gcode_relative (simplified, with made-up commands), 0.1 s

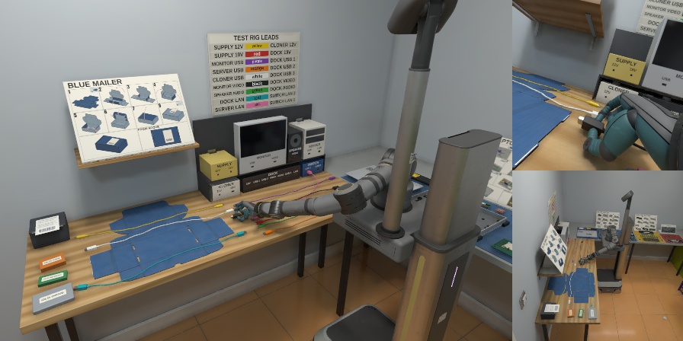R 471 447 11, 43 51 -75, 90 -14 41, 6, tips 15 25 91, 15 49 92, 5 38 52. Base. Camera -615 1004 753, 78 -47 -40, -52 -85 -1

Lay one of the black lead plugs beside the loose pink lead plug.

G91 G1 X-0.4 Y-0.5 Z1.7 A0.0 B0.7 C0.0 S14.3
M100 (thumb) -1.0 -4.6 -0.3
M100 (index) -1.9 7.7 -1.3
M100 (middle) 0.0 -1.5 3.6
